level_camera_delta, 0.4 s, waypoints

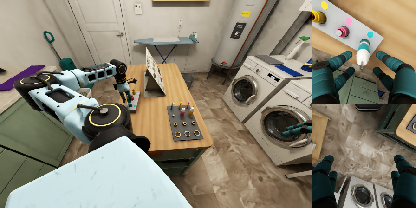R 476 309 122, 0 100 0, -52 0 86, 112, tips 19 -66 131, 19 66 131, -19 66 131, -19 -66 131. L -205 474 523, -3 100 3, 47 4 -88, 44, tips 19 30 131, 19 -30 131, -19 -27 131, -19 27 131. Base. Head 59 45. Camera 595, 0 71 70, 100 0 0

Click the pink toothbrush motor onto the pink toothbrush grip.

R500500500500500500500 L532442494500500500498t500499500i500501500m500498500r500502500 B500500500
